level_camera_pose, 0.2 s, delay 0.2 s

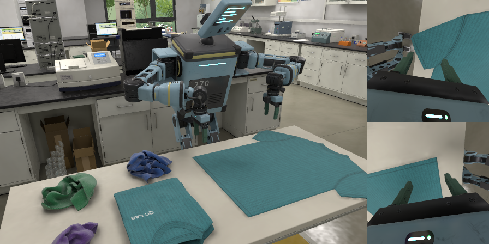R 66 586 1269, 1 100 0, -39 0 92, 81. L 482 592 1547, -1 100 1, 38 1 -92, 71. Base. Camera 1516, -1 37 93, 100 3 0
R516647567501600500461500592081 L620648637499600501538501408071 B500500500

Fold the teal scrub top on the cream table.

R512668568501600500462500593046 L619670639499600501538501407050
